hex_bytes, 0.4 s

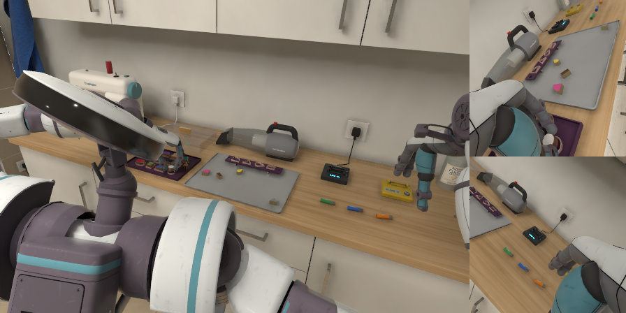R 437 389 596, 0 100 0, 16 0 99, 119, tips 21 -14 152, 30 130 154, 6 130 155. L -231 584 991, 2 100 -2, -91 1 -41, 13, tips 21 -42 153, 34 -77 155, 8 -74 154. Base. Camera 623, 1 48 88, 100 -3 0

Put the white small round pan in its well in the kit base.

8008008008008008000008008008008008008008008008008077FE864800800800FFF7F386A81B8087BC8107FF7D680B800800800
